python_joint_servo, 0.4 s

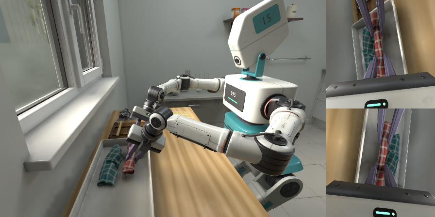R joints 96 3 -92 61 -96 57 -35, 644 110 61, 43 38 -82, 88 2 47, 23. L joints 87 48 -80 83 -90 63 -60, 643 210 60, 45 -37 -82, -88 -2 -47, 21. Torso joints 212. Base. Camera 561 803 485, -7 -94 -34, -100 8 -1
right.servo_j([1.669, 0.045, -1.611, 1.070, -1.671, 1.001, -0.606])
right.gripper.move(0.023)
left.servo_j([1.525, 0.837, -1.390, 1.450, -1.564, 1.097, -1.052])
left.gripper.move(0.021)
torso.move(0.212)
base.move(0.000, 0.000, 0.000)

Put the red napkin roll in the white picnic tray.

right.servo_j([1.634, 0.027, -1.630, 1.023, -1.704, 0.947, -0.628])
right.gripper.move(0.019)
left.servo_j([1.488, 0.819, -1.396, 1.415, -1.593, 1.031, -1.082])
left.gripper.move(0.018)
